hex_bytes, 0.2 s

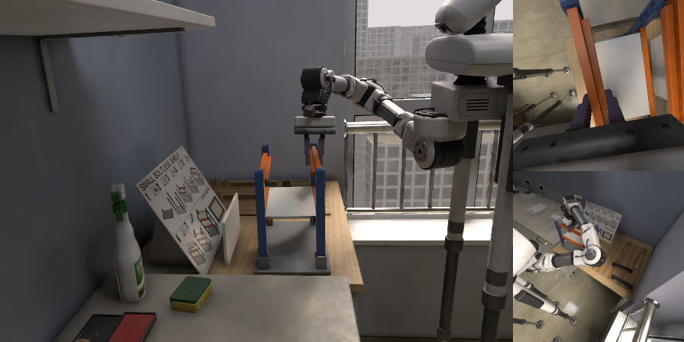R 144 315 1134, -5 98 -20, -100 -4 6, 24. Base. Camera 579, -1 28 96, 100 5 0

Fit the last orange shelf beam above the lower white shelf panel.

7F17FE847800800800DEE800800800
